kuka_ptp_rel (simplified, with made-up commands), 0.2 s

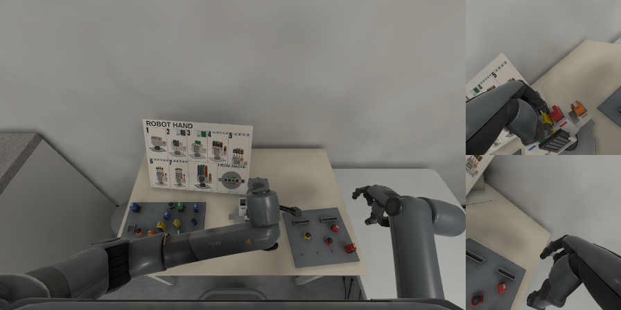R joints -24 13 16 122 28 -67 -13, 389 -420 173, -1 1 -100, 100 -1 -1, 46, tips 17 4 124, 27 89 125, 6 44 74, -13 40 66. L joints 24 14 -74 98 -11 -83 80, 426 -89 156, 1 0 -100, -100 3 -1, 15, tips 16 -29 123, 25 -60 124, 6 -61 124, -14 -43 57. Torso joints 854. Base. Head 0 53. Camera 122 1 801, 61 0 -79, 0 -100 0

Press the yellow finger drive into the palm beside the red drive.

R: PTP_REL {A1 0.06, A2 0.03, A3 0.00, A4 -0.07, A5 0.00, A6 -0.02, A7 0.01}
R: GRIP(46.3)
L: PTP_REL {A1 0.00, A2 -0.08, A3 -0.03, A4 -0.29, A5 -0.01, A6 0.20, A7 0.06}
L: GRIP(0.0)
